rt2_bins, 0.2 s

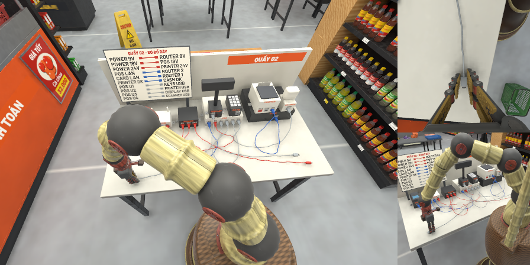R 488 369 822, 0 0 -100, -99 12 0, 17. Base. Camera 45 170 1733, 54 -22 -82, -36 -93 1

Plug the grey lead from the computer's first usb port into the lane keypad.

0 128 128 137 128 128 127 255 128 128 128
